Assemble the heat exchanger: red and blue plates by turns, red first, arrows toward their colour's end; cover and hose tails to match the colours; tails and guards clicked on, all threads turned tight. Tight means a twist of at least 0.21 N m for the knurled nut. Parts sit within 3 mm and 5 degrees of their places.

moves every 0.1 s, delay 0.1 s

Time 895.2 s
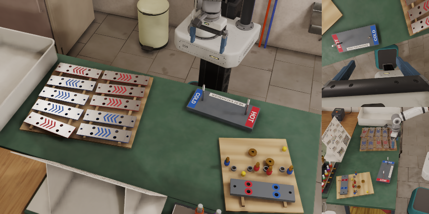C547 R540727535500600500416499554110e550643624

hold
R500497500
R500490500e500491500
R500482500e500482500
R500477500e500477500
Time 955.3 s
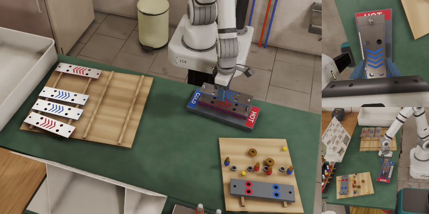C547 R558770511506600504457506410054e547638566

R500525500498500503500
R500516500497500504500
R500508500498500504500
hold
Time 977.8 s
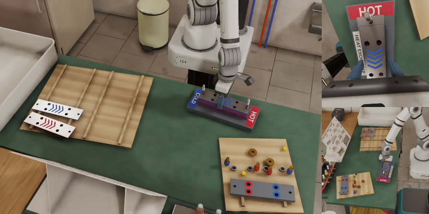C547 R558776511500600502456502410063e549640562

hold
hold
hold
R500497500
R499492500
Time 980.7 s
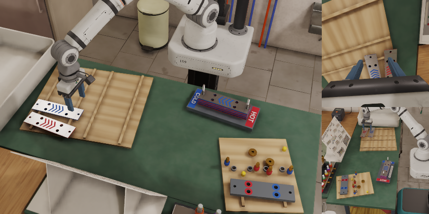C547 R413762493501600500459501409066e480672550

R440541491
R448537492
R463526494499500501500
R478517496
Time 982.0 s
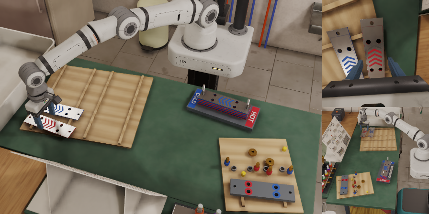C547 R389780490500600500459500409066e463707545

R500513501
R500508500
hold
R500501500
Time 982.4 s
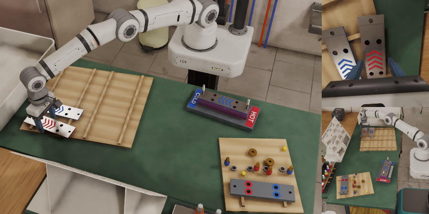C547 R389785491500600500459500409066e463709545

R500500500500500500474
hold
hold
hold
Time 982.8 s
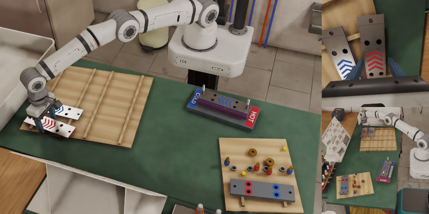C547 R389785491500600500459500409054e463709545

hold
hold
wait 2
R500496500
R501491500
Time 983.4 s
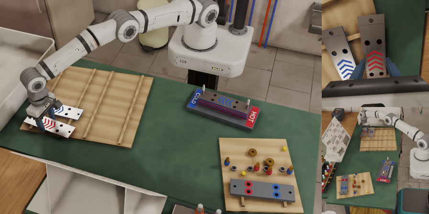C547 R389785490500600500459500409054e463709545

R506479501
R514468502
R530458504
R547455507500500499500
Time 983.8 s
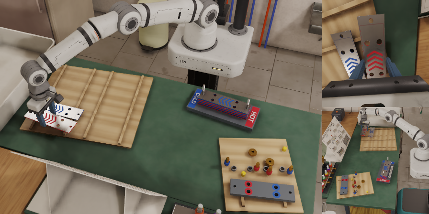C547 R395774491500600500459500409054e468694546

R561457509
R567465511
R569479510501500499500
R569490510501501498500
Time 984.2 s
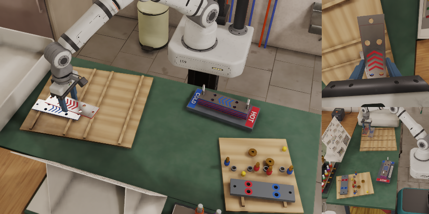C547 R421759494500600500459500409054e486665552

R568497510
R568499510501500498500
R569500509
R568500509
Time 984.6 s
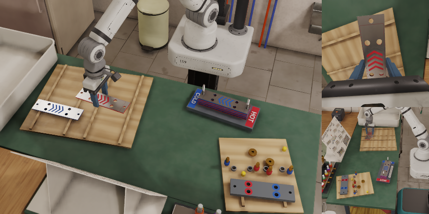C547 R449758498502600501458501409054e502651558

R568500509501501499500
R568500510
R568500509500500498500
R568500509500500498500
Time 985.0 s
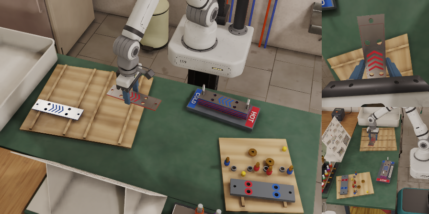C547 R477758501502600501458502409054e516643564

R568500509
R568500509501500499500
R568500509501500498500
R568500509
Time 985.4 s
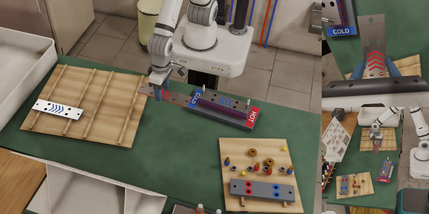C547 R505758505503600502457503410054e529638570

R568500509
R569500508
R569500508501501498500
R567499508
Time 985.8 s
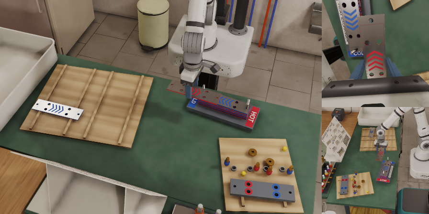C547 R533759508504600502457503410054e539635575

R563499508
R555500507
R538502504
R521503501
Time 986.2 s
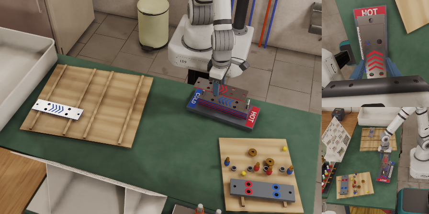C547 R556759512505600502457504410054e545635577

R509502500
R503501500500500499500
hold
hold
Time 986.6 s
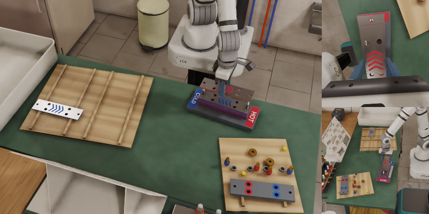C547 R558760512506600502457505410054e545635576

R500501499
R500502499
R500505499
R500507500
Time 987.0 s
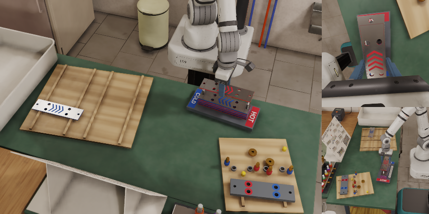C547 R558761511506600502457505410054e546635575

R500510500
R500512500500500499500
R500517500
R499521500
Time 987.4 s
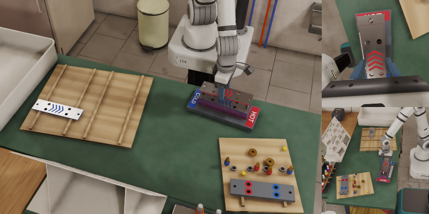C547 R558767511507600502457505410054e546636571

R500523499
R500520499500500501500
R499514499498500504500
R499507499497500506500
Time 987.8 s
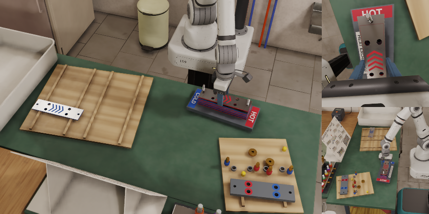C547 R557774512504600502457504410054e547639564

R500502499497500504500
hold
hold
R500501499499500500510
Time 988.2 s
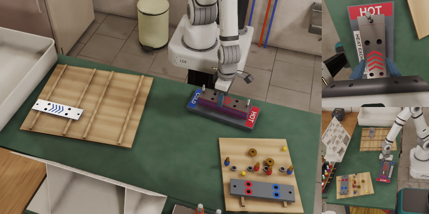C547 R557774512501600500457501410054e548639564

R500501499499500501509
hold
R501501501500500500500
hold
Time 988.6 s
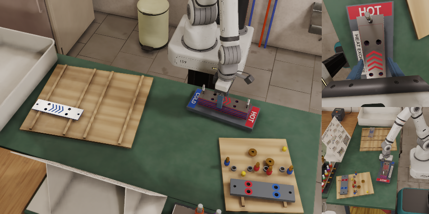C547 R558775511500600500456500410063e549639564

hold
hold
R500496500
R498490500
R490478500
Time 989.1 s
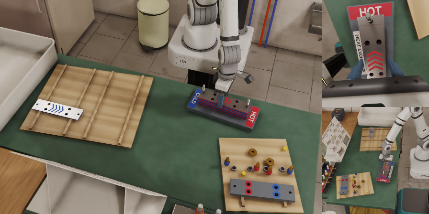C547 R558774511500600500456500410063e548638566

R479468500
R460464499500499500500
R444468499500498500500
R434480498
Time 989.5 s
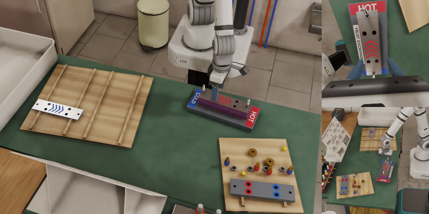C547 R546761511501600500457500410063e542634577

R430490498500498501500
R429497498
R429500498500498501503
R429501499500498501500
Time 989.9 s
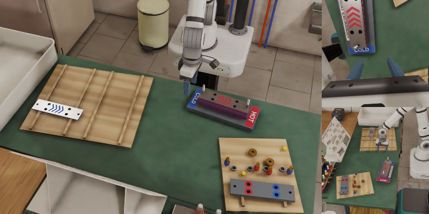C547 R518757511501600499459500409063e534635577

R428501499500498501500
R428500498500498501500
R428501498
R429501498501498501500
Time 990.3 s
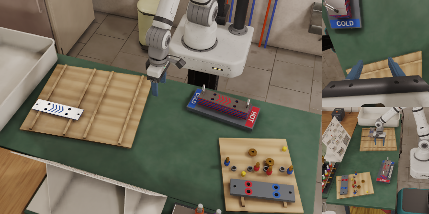C547 R485757511501600499462500407066e522638572

R428501498
R428501498500498501500
R428501498500498501500
R428501498500498501500
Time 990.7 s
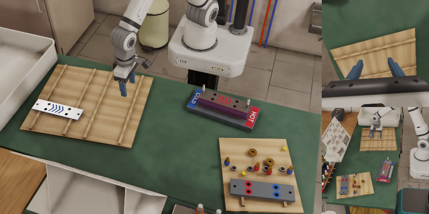C547 R456757510501600500465500406066e508644566

R428502498500498501500
R429506498500498501500
R429513498500498501500
R428526498
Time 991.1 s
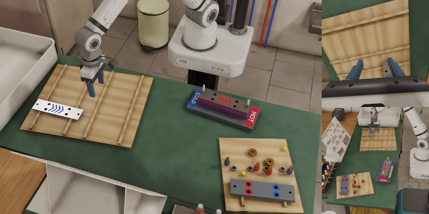C547 R427759510501600500467500405066e490656562

R429538498500498501500
R433543498
R441541498
R459529499499499501500
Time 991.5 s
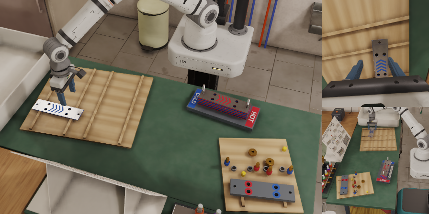C547 R399774510501600500469501405066e471678557

R478517499
R492506499
R498503499
hold
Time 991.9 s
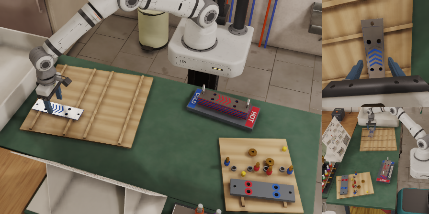C547 R394779510500600500470500405066e467684556

hold
R500503500
R499506500
R499512500501501500500
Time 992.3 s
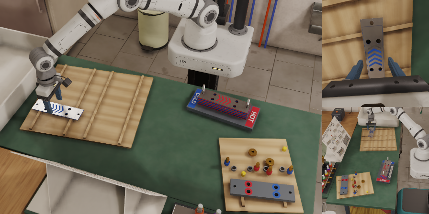C547 R394780510500600499470499405066e467685556

R500514500
R501512500
R500506501
R500502501
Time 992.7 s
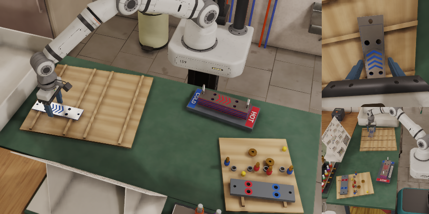C547 R393785510500600500469500405066e466687555

R500501500
R500500500500500500474
R500500500
R500500500
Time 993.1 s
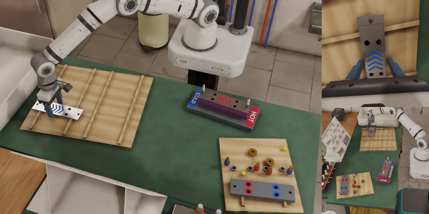C547 R393785510500600500469500405055e466687555

hold
hold
hold
R500497500
R501492500
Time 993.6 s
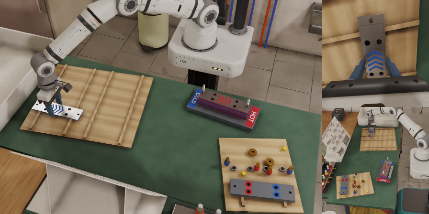C547 R393785510500600500469500405054e466687555

R505480500499503500500
R513468501499507500500
R530457501500516500500
R547454501500526500500
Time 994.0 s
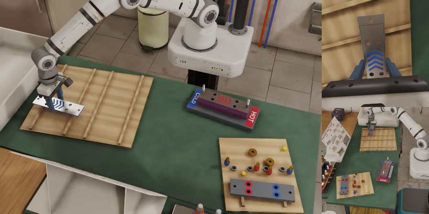C547 R402771510499600500454499411054e471677557

R561458500500533500500
R567465501500537499500
R569478501499538499500
R569489501499538499500
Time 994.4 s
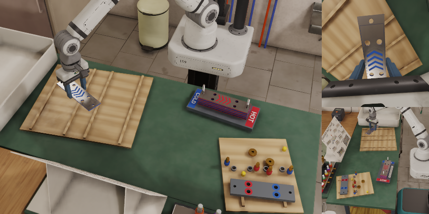C547 R425759510498600499420498440054e490656562

R569497501499538499500
R568499501499538499500
R568500501499538499500
R569500501499539499500
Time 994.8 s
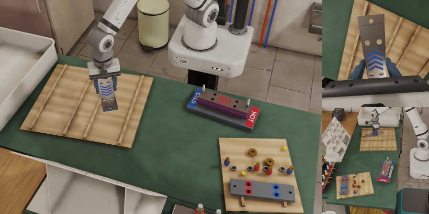C547 R453758510498600498401498490054e507645566

R569500501499539499500
R568500501499538499500
R568500500499538499500
R568500500499538499500
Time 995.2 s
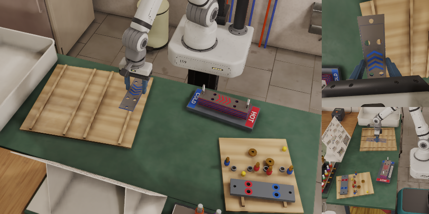C547 R481758510497600498410498544054e521639571

R568500500498538499500
R569500501498538499500
R569500501498538499500
R568500500498538499500
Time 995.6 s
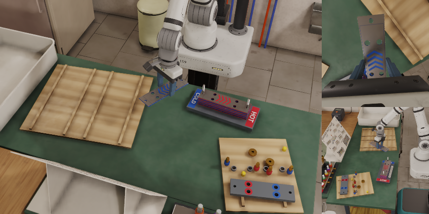C547 R513758510495600498452500588054e533635576

R568500500498538499500
R569499500498538498500
R569500500498538498500
R568500500498538498500
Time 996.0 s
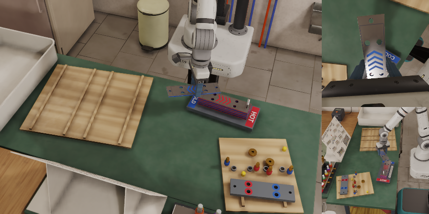C547 R537758510494600497497503600054e541634578

R563500500498535499500
R555500500498531499500
R539501499498521499500
R522503499499512499500
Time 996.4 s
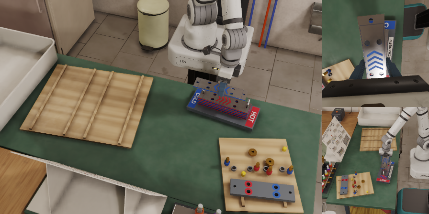C547 R560759510494600497541506591054e548635577

R508502499500505499500
hold
hold
hold
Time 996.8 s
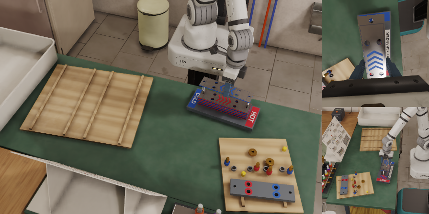C547 R561759510494600497543505590054e548635576

R501501500
R502503500
R501505500
R500507500
R500509500
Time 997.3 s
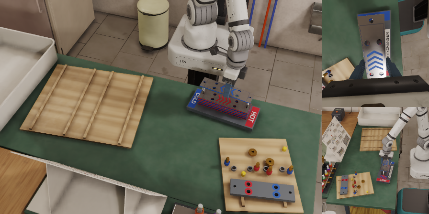C547 R561761509494600497543505590054e549635575

R500511501
R500515500
R500520500
R500521500
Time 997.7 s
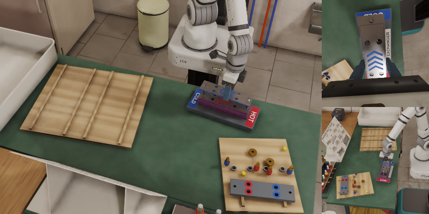C547 R561766510494600497543505590054e550637570

R500519500
R500513500502500497500
R500507500503500494500
hold
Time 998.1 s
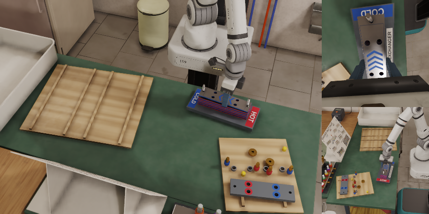C547 R562773510497600499543502590054e550639564

hold
hold
R500501500501500499510
R500501500501500499509
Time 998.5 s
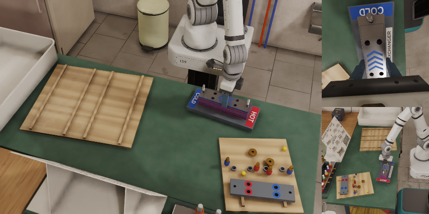C547 R561773510500600499543501590054e550639564

hold
hold
hold
hold
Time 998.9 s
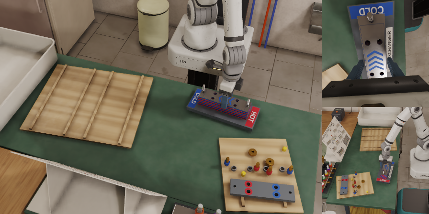C547 R561774510500600500543500590063e550639564

hold
hold
R500496500
R501491498
R503483489500499500500
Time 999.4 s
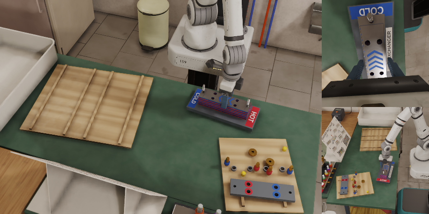C547 R562771509500600500543500590063e550639565

R506478477500498500500
R509481461500496500500
R513489448500495500503
R515496439500494500500
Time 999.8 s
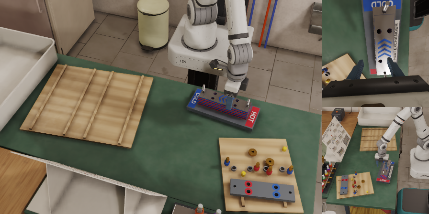C547 R566765492500600500538500592065e551641560

R516499437500494500505
R515499437499494500500
R515499436499494500503
R515500436499493500500
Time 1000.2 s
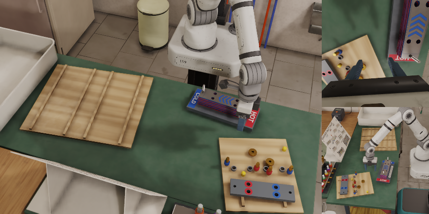C547 R572764465500600500530500595071e555652543

R516501436499494500500
R516500436499494500500
R516502437499494500500
R515509440500494500500
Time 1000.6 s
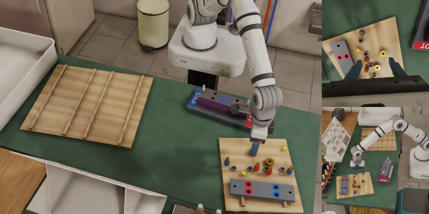C547 R577765442500600500522500598071e559669526

R514516443500494500500
R512522450499495500500
R510526458499496499500
R508525469499497499500
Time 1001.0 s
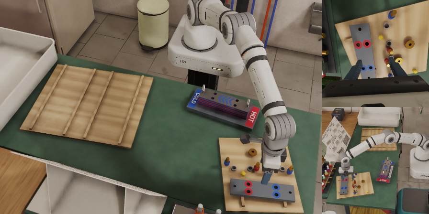C547 R582775420500600501514499599071e562698511

R504518482
R502509492
hold
hold
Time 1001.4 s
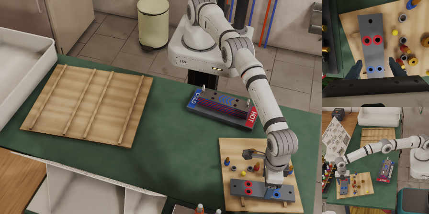C547 R583778417500600500514500599071e563711507

hold
hold
R499502499
R498506499
R498511499
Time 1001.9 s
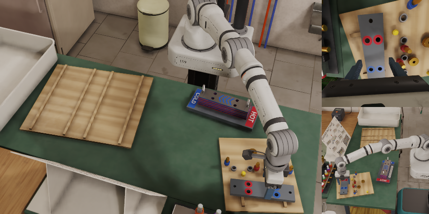C547 R583779416500600500514500599071e563712507

R499513499
R499511499
R499507499
hold
